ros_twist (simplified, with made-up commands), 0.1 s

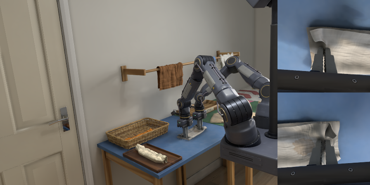R 506 -123 15, 1 1 -100, 6 -100 -1, 7. L 494 47 15, 1 -1 -100, 7 -100 1, 3. Base. Camera -476 1191 631, 76 -62 -20, -64 -76 -9

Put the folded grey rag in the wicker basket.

right_twist: {linear: {x: 0.000, y: 0.006, z: 0.004}, angular: {x: 0.00, y: 0.00, z: 0.00}}
right_gripper: {position: 0.008}
left_twist: {linear: {x: 0.000, y: -0.005, z: 0.000}, angular: {x: 0.00, y: 0.00, z: 0.00}}
left_gripper: {position: 0.005}
cmd_vel: {linear: {x: 0.000, y: 0.000}, angular: {z: 0.00}}
